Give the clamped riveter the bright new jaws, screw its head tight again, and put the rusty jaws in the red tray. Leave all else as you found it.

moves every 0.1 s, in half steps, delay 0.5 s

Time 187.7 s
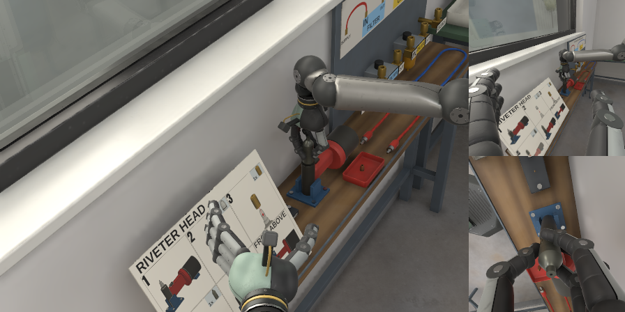C539 R528749553500600500441500581022t500484644i523500645m500523646r477494641e604690514 L496665407502507600598521497126t500576645i523426647m500426647r477426647e570660316

R501498504500396500500t500502499i500502500m500502500
R504498504500392500500t500500499i500503500m500504500r500504501
R504498504501392501500t500496499i500510501m500507500r500512503
R503498503501390501500t500492499i500517501m500510500r500522504
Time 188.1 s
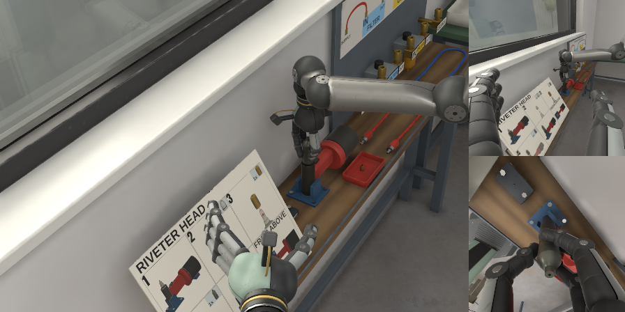C539 R528748553500600500469500595025t500481645i523501645m500524646r477494641e601688514 L496665407502507600598521497126t500576645i523426647m500426647r477426647e570660316

R503498500500390500500t500490499i500520501r500523504
R501498499500392500500t500495500i500516501m500504500r500519503
R501498499499392501500t500499500m500500501r500511502
R504500499499392501500t500502500i500504500m500498500
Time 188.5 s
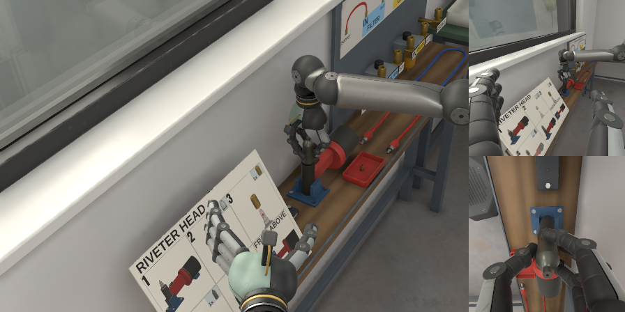C539 R528748554501600500411500546031t500478645i523503645m500527646r477497641e605690514 L496665407502507600598521497126t500576645i523426647m500426647r477426647e570660316

R504500502500392500500t500502501m500497500r500503501
R504498502500392500500m500497500
R501498501500392500500m500497500
R503500500500392500500t500501500m500497500
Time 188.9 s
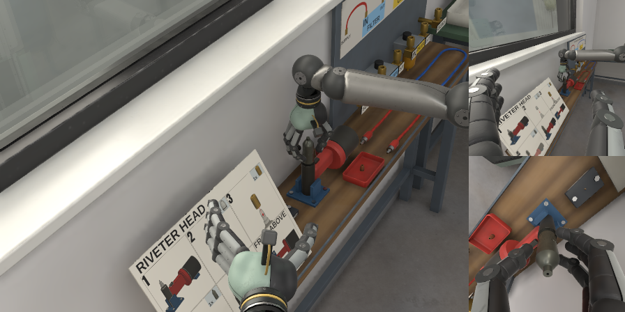C539 R527748554500600501406500465046t500470644i523523646m500535646r477521646e608692513 L496665407502507600598521497126t500576645i523426647m500426647r477426647e570660316

R503498500500390500500m500497500
R503498500500392500500m500497500e491496505
R501498501500392500500m500497500
R503498500500392500500m500497500
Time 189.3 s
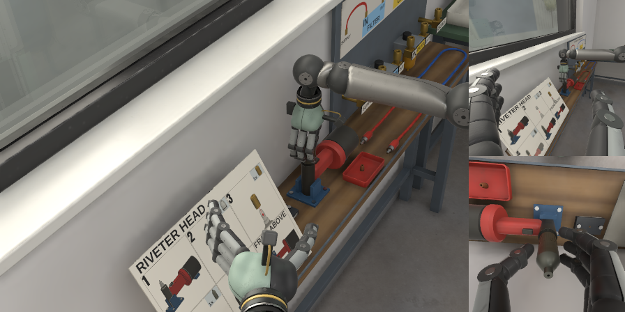C539 R528748554500600500463500407042t500472645i523525646m500532647r477525647e608692513 L496665407502507600598521497126t500576645i523426647m500426647r477426647e570660316

R501496501500392500500
R503498500500392500500t500502500i500499500r500498500
R501498501500392500500t500505500i500496500m500496500r500495500
R503500500500400500500t500505500m500495500r500495500
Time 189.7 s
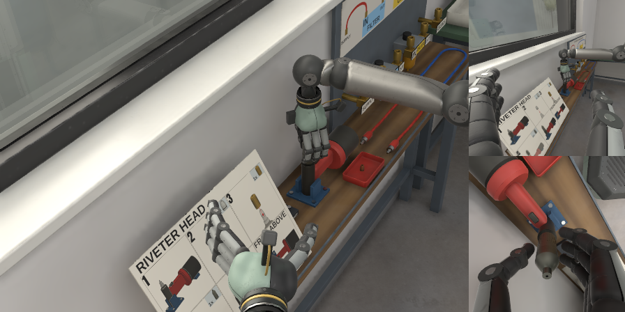C539 R528748554500600500544500410038t500473645i523525646m500528647r477525647e606691514 L496665407502507600598521497126t500576645i523426647m500426647r477426647e570660316

R503498500499438501500t500505500i500496500m500495500r500495500
Rt500505500i500496500m500495500r500495500
Rt500500499i500496500m500495500
Rt500499500i500496500m500500499
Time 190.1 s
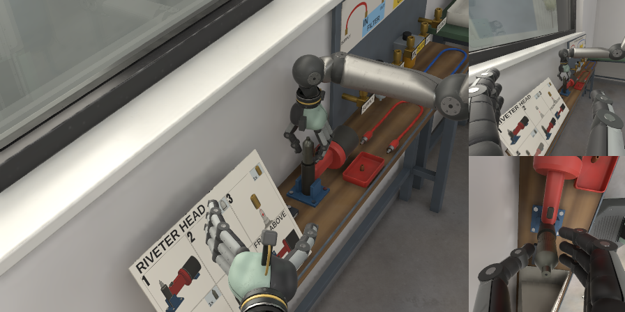C539 R528748554500600500596500472035t500473645i523525646m500526646r477524647e603689517 L496665407502507600598521497126t500576645i523426647m500426647r477426647e570660316

R503498500500500500500t500511496i500497499m500495498r500496498
R503498500t500521492i500493497m500491497r500491497
R503498500500524500500t500528488i500490496m500486496r500488495
R504498502500570500500t500525489
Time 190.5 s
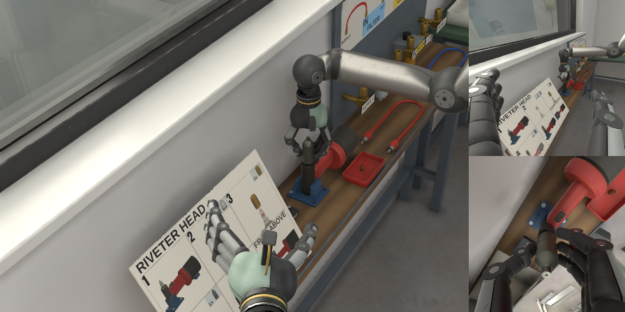C539 R527748554500600500600500510026t500477645i523520646m500521647r477518647e601686520 L496665407502507600598521497126t500576645i523426647m500426647r477426647e570660316

R507498502500600500500i500494498m500482494r500494498
R510498502500608500500t500520491i500498500r500498500
R510498499500608500500t500517493i500501501m500483495r500501501
R510498499500610500500t500515494i500503501m500486496r500503501
R509498498500610500500t500513495i500503501m500487496r500504501
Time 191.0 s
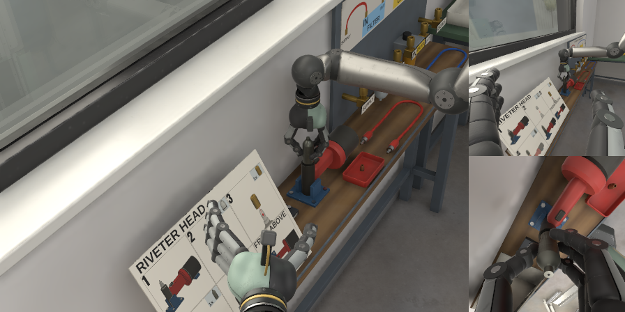C539 R527748554500600500600500503023t500481644i523513644m500522647r477510644e601687520 L495665407502507600598521497126t500576645i523426647m500426647r477426647e570660316

R507498496500610500500t500511496i500504502m500488497r500504502
R506500497500612500500t500510496
R506500497500610500500r500502501
R506498497500610500500t500510496
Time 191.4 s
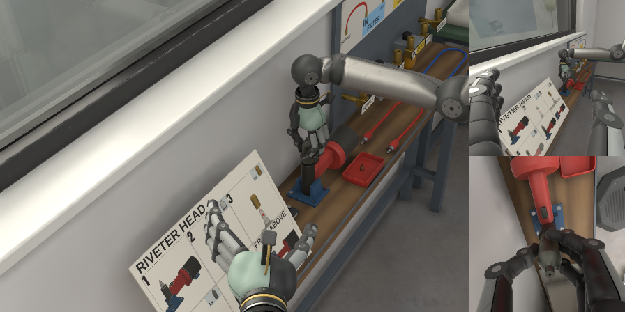C539 R527748555500600500566500425023t500482644i523508643m500523647r477505642e604689516 L496665407502507600598521497126t500576645i523426647m500426647r477426647e570660316

R504500499500610500500t500509497i500501500m500489497r500502500
R503500497500610500500
R503498497500610500500i500501500
R501500499500610500500
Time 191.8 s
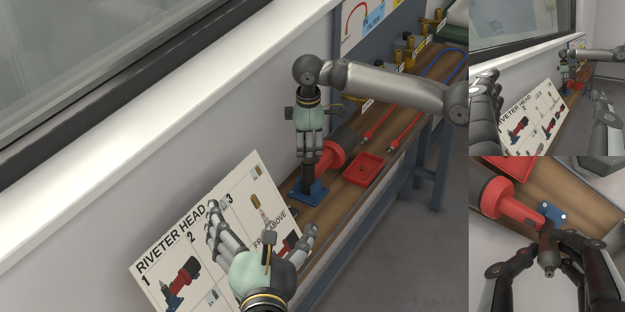C539 R527748555500600500499500400024t500481645i523512645m500523647r477509644e607691514 L496665407502507600598521496126t500576645i523426647m500426647r477426647e570660316

R500500500500610500500t500511496m500488497r500499500
R500498500500610500500i500499500
R501498501501610501500t500512496
R501500501501610501500m500488496
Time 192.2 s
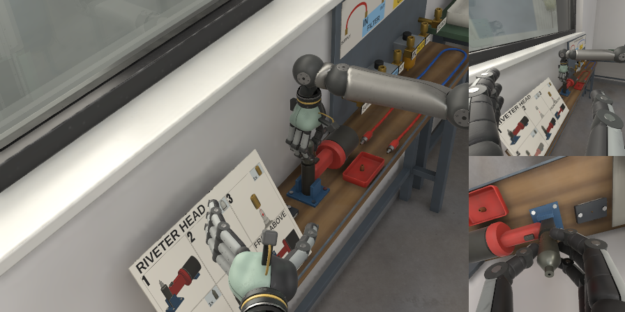C539 R528748554500600500419500441024t500481645i523513645m500522647r477511644e608692513 L496665407502507600598521496126t500576645i523426647m500426647r477426647e570660316

R500498503500612500500t500511496
R500498503500610500500t500510496i500501499e471484504
R500500503500610500500
R501498504500588500500t500505498i500501500m500495498
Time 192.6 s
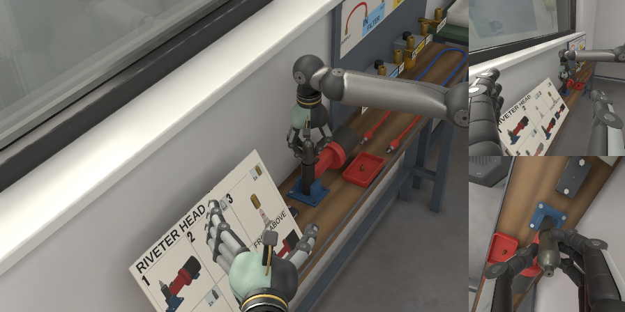C539 R528748554500600500402500518024t500481645i523513645m500522647r477510644e607692513 L496665407502507600598521497126t500576645i523426647m500426647r477426647e570660316

R503498503500550500500t500501500i500500501m500501500
R503498503501494501500t500501500r500501500
R503498506501436501500t500499500i500501500m500501500
R504498504500402500500m500501500r500502500
